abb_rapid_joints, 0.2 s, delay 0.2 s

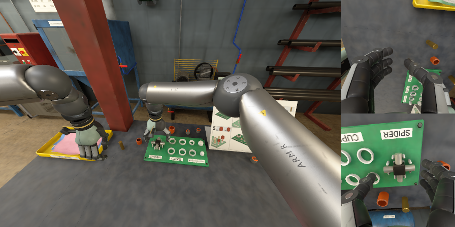R joints 110 -15 -117 63 -68 31 80, 551 123 62, 0 1 -100, 0 100 1, 92, tips 0 -56 145, 23 53 147, 0 54 147, -23 54 147. L joints 148 61 -132 133 -82 25 -26, 388 318 155, 0 0 -100, 100 1 0, 23, tips 0 21 145, 23 -19 146, 0 -19 146, -23 -19 146. Torso joints 652. Base. Head 6 37. Camera 141 11 560, 79 8 -61, 10 -100 0
T_ROB_R: MoveAbsJ [110.0,-15.1,-117.1,63.5,-68.3,31.5,80.4], vmax, fine, tool0;
T_ROB_R: g_MoveTo 91.7;
T_ROB_R: Set_thumb [0.0,-55.6,145.1];
T_ROB_R: Set_index [23.0,53.4,146.6];
T_ROB_R: Set_middle [0.0,53.8,146.7];
T_ROB_R: Set_ring [-23.0,53.9,146.7];
T_ROB_L: MoveAbsJ [147.9,61.1,-131.7,132.5,-81.6,25.5,-26.0], vmax, fine, tool0;
T_ROB_L: g_MoveTo 22.6;
T_ROB_L: Set_thumb [0.0,21.1,145.0];
T_ROB_L: Set_index [23.0,-19.1,146.5];
T_ROB_L: Set_middle [0.0,-19.2,146.0];
T_ROB_L: Set_ring [-23.0,-19.2,146.3];
Set_torso [651.7];
Set_base [0.0,0.0,0.0];
Set_head [5.6,37.3];

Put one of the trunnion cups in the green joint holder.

T_ROB_R: MoveAbsJ [113.8,-6.8,-114.6,76.5,-68.3,29.2,76.0], vmax, fine, tool0;
T_ROB_R: g_MoveTo 69.7;
T_ROB_R: Set_thumb [0.0,-43.2,145.1];
T_ROB_R: Set_index [23.0,41.3,146.6];
T_ROB_R: Set_middle [0.0,42.0,146.6];
T_ROB_R: Set_ring [-23.0,42.0,146.7];
T_ROB_L: MoveAbsJ [147.9,61.1,-131.7,132.6,-81.6,25.5,-25.8], vmax, fine, tool0;
T_ROB_L: g_MoveTo 23.1;
T_ROB_L: Set_thumb [0.0,21.4,144.9];
T_ROB_L: Set_index [23.0,-18.4,146.5];
T_ROB_L: Set_middle [0.0,-19.3,146.0];
T_ROB_L: Set_ring [-23.0,-19.3,146.3];
Set_base [0.0,0.2,0.0];
